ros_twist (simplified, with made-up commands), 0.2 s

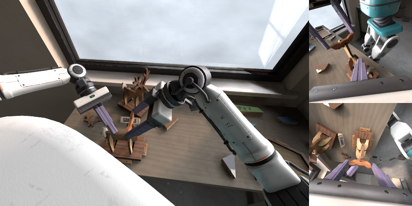R 312 260 218, -32 58 -75, -87 -49 -1, 93. L 271 338 145, -16 -75 -65, -98 20 0, 0. Base. Head 35 46. Camera 135 45 590, 57 40 -72, 57 -82 0

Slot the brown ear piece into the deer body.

right_twist: {linear: {x: 0.009, y: -0.004, z: -0.022}, angular: {x: 0.25, y: 0.17, z: -0.05}}
right_gripper: {position: 0.081}
left_twist: {linear: {x: 0.000, y: 0.000, z: 0.000}, angular: {x: 0.00, y: 0.00, z: 0.00}}
left_gripper: {position: 0.000}
cmd_vel: {linear: {x: 0.000, y: 0.000}, angular: {z: 0.00}}
head: {pan: 0.00, tilt: 0.00}
